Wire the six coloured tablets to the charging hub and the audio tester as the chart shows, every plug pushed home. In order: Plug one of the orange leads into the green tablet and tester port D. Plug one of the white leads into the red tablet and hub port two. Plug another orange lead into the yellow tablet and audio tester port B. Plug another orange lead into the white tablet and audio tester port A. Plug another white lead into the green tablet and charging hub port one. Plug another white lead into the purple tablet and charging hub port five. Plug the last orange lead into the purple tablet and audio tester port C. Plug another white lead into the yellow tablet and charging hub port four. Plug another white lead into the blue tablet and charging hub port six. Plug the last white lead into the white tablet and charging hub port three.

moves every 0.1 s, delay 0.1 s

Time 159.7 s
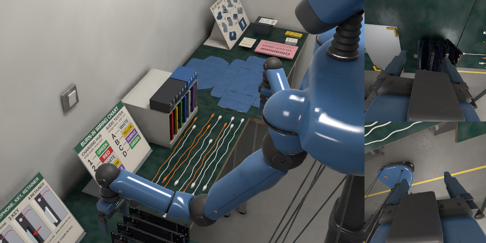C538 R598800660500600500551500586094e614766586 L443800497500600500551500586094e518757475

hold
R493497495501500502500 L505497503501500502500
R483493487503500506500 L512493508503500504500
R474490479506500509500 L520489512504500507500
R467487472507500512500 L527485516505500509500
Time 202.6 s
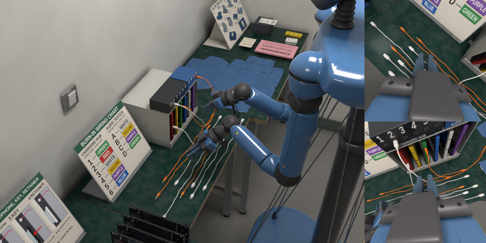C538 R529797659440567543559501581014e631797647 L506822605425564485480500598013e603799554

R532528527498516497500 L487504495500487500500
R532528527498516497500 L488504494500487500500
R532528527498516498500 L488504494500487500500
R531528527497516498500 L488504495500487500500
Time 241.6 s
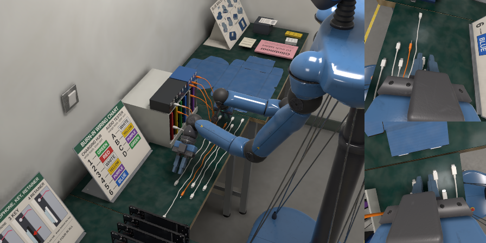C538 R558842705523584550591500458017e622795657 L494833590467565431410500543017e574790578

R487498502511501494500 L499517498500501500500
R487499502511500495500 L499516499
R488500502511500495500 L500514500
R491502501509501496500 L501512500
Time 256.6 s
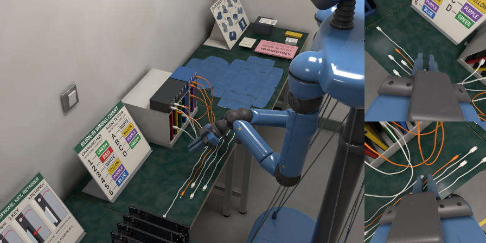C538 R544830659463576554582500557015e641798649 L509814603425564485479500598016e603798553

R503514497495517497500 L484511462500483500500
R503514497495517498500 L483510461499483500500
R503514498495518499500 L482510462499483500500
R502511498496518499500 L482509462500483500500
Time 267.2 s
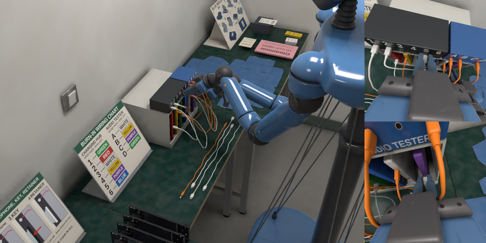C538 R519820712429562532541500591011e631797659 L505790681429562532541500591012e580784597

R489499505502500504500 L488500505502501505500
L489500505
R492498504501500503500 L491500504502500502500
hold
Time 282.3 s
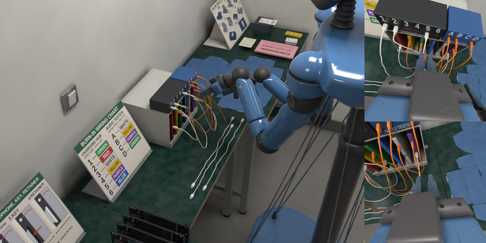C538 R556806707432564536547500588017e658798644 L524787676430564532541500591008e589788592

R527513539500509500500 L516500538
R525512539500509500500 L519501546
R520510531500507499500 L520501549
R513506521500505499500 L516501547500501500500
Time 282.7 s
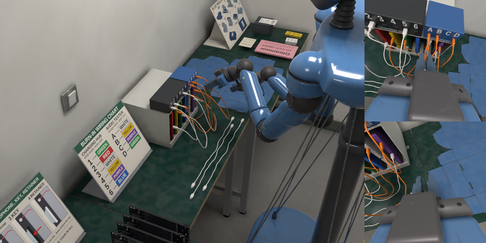C538 R566811722437564543557501582017e657798642 L530787692430564531541500591008e590783601

R507502511 L499504536
L481508524
L475506515
L479502509
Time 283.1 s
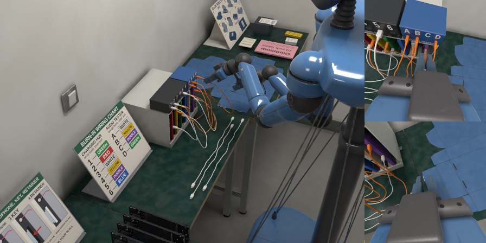C538 R569812726438565545559500580017e656798642 L528790707430564531541501591008e589774613

L487500504
L495499502
L499500500
hold
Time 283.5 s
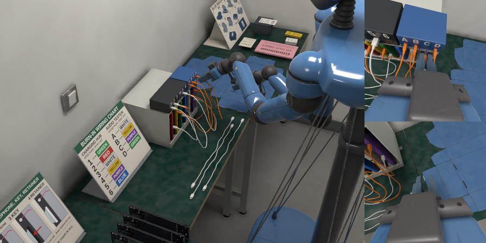C538 R569812726439565545559500580017e656798642 L523790709430564532542500591008e585771615

hold
hold
hold
hold
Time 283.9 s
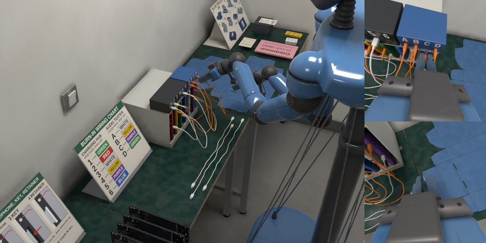C538 R569812726439565545559500580017e656798642 L523790709430564532542500591008e585771615

hold
hold
R500500500
hold
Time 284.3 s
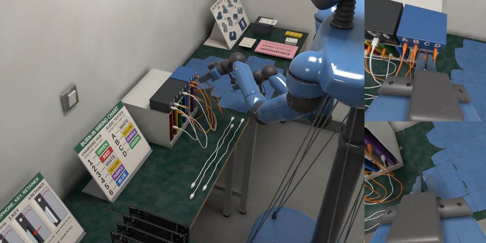C538 R569812726439565545559500580017e656798642 L523790709430564532542500591008e585771615

hold
hold
hold
hold
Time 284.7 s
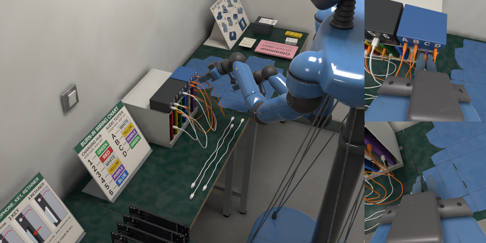C538 R569812726439565545559500580017e656798642 L523790709430564532542500591008e585771615

hold
hold
hold
hold
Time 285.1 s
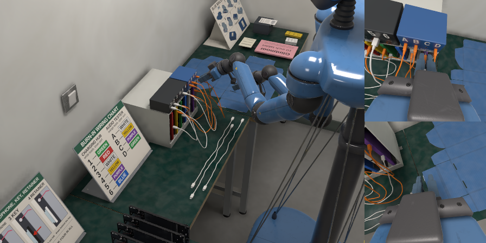C538 R569812726439565545559500580017e656798642 L523790709430564532542500591008e585771615

hold
L496499501
L492499503
L491500504
L492500503
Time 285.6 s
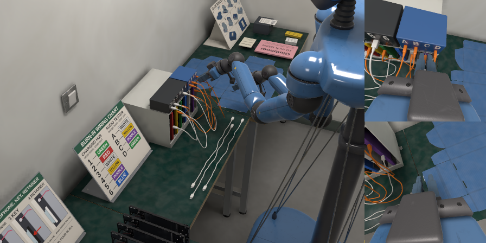C538 R569812726439565545559500580017e656798642 L521790709430564532542500591008e584770616

hold
L497499501
hold
hold
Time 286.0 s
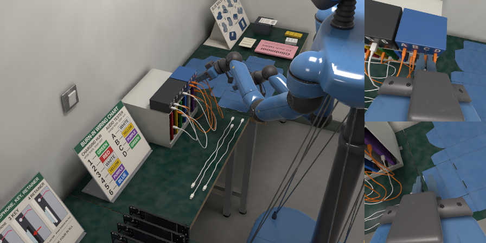C538 R569812726439565545559500580017e656798642 L520790710431565532542500591008e583769617

L496499502501500502500
L493499503502500503500
L493499503502500504500
L492499503502500504500
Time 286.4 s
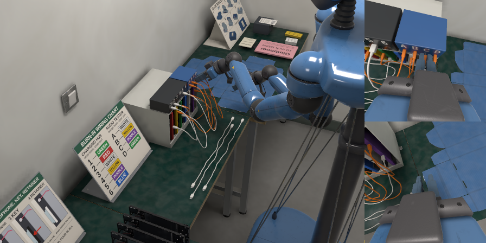C538 R569812726439565545559500580017e656798642 L519790711430563532542500591008e583769617

L490498504502500504500
L489498505503500504500
L490498504
L492498503502500503500
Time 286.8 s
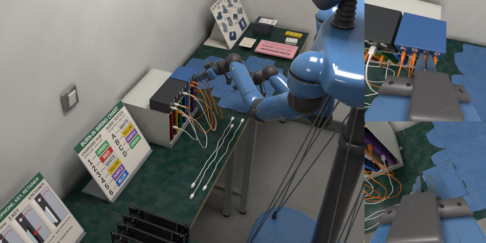C538 R569812725438564545559500580017e656798642 L518790711428560533542500591008e583769617

hold
hold
L496498502501500501500
L499498500501500501510
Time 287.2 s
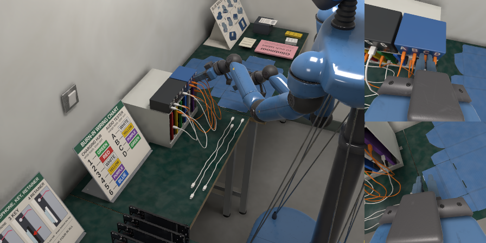C538 R569812725438564545559500580017e656798642 L518790711427560533542500591008e583769617

L499499500501500501509
L499499500
hold
hold
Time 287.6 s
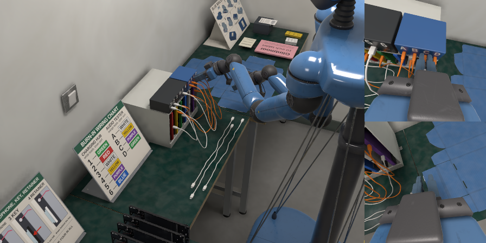C538 R568812726439565545559500580017e656798642 L518790711427560534542500591008e584770616

L500500500
hold
hold
hold
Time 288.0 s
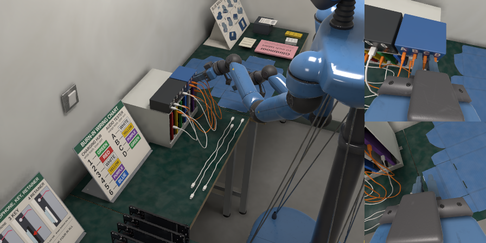C538 R568813726439565545559500580017e656798642 L517790711427559534542500591017e584770616

hold
R500501498500503500500 L511495495498500498500
R499503495500506500500 L522490489497500495500
R499504492500508500500 L532492482498499495500
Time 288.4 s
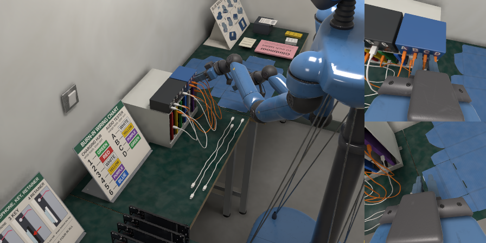C538 R568813725440565547562500578017e657798642 L521788710428561533542500591017e585771615

R500504491500510500500 L536499474499498498500
R500505490500511500500 L526506463500494499500
R499505490500512500500 L511510455500490500500
R498506490500512500500 L498513452499488500500
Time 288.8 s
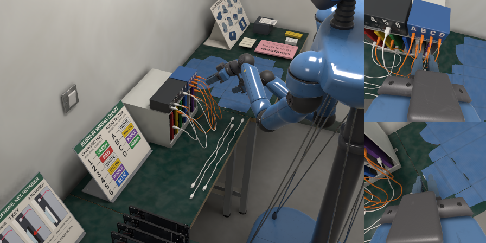C538 R568815722447565555572500569017e660797641 L533788699429564530538499592017e591778609

R498506490500512500500 L490514451499487500500
R499506491500512500500 L488515450500487500500
R499506491500512500500 L489514450500487500500
R499505491500512500500 L490514450500486500500
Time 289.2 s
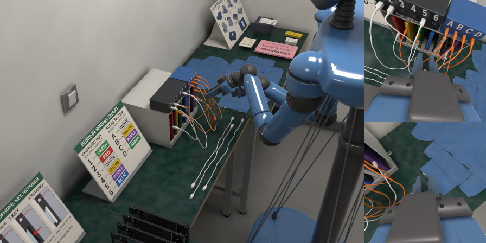C538 R568818717458565564584500555017e662797644 L530794678425564516521500598017e592787596

R499504492500512500500 L489514450499486500500
R499505492500512500500 L489514451499487500500
R499506492500512500500 L489514451500487500500
R499506493500511500500 L490513451500487500500
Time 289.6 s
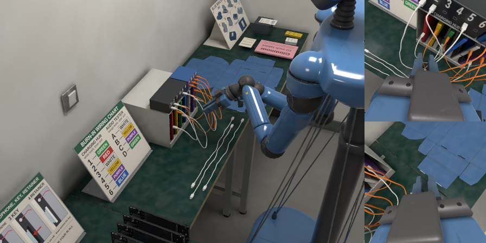C538 R567820713473564572593500536017e658798648 L525801653424564499499500600017e593793581

R499506493500511500500 L490513451499487500500
R499505493500512500500 L490513452499487500500
R499505494499512500500 L490514452500487500500
R499505494499512500500 L490514452500486500500
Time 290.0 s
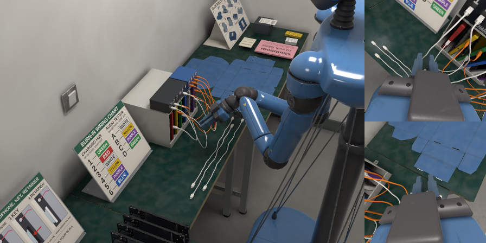C538 R567823710486564575598500518017e652798650 L521807631425565484479500598017e595796570

R499506494500512500500 L490515453499485500500
R499506494500512499500 L491516458499483501500
R499505495500512500500 L493517462500482500500
R499505495500512500500 L494516467500482500500
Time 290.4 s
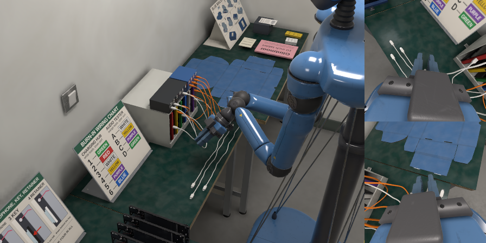C538 R566825707500564577600500500017e644798652 L517814611431564466456500590017e596798564

R499506495499512500500 L495516472500482500500
R499506494499512500500 L495516475500481500500
R499505494500512500500 L495515477500482500500
R499505495500512500500 L496515479500482500500
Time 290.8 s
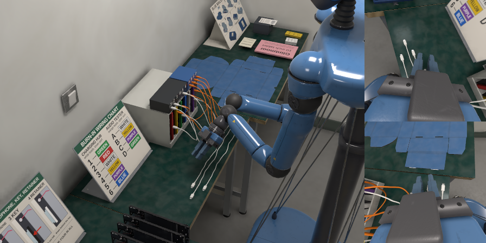C538 R566828705513564575599500483017e638798652 L514821600442564451435500576017e594797565

R499505496500511500500 L497515480500482500500
R499505496500511500500 L497514482500482500500
R499504496499510500500 L498514483500483500500
R499503497499507500500 L498510487500487500500
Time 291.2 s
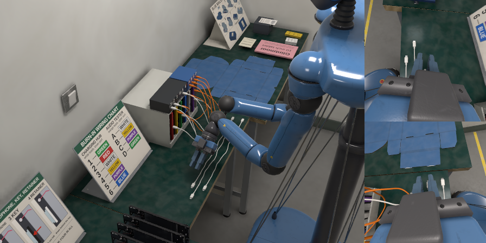C538 R566830703526564572594500466017e630797653 L513827591458564436416500555017e590796568

R500502498500504500500 L499507492500491500500
R501501499500502500500 L500503496
L500501498500498500500
hold
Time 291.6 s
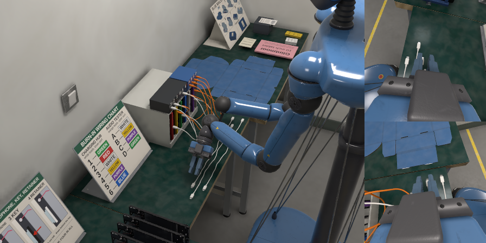C538 R565831702531564570591500459017e626796653 L512831587467564431409500542017e587795570

L500500500
hold
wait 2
R500509500 L501508499500501500500
R501518501 L501518498
